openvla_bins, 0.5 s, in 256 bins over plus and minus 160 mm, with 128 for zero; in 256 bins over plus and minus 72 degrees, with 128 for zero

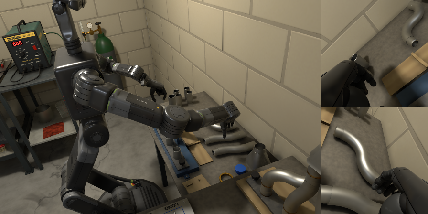R 324 124 1246, 13 83 54, 14 -55 82, 54, tips 15 12 124, 21 81 125, 4 81 125, -12 82 121, -27 83 110. L -6 -49 1483, 14 83 54, -96 24 -13, 26, tips 15 -18 124, 15 -75 125, 6 -43 75, -10 -40 66, -21 -39 60. Base. Camera 876, -13 -83 -53

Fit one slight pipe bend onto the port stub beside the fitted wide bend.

131 149 142 128 128 128 100 128 134 128 128 121 128 128 121 128 128 121 128 128 123 128 128 128 128 128 128 128 69 128 128 128 128 128 128 128 128 128 128 128 128 128 128 128 128 128 128
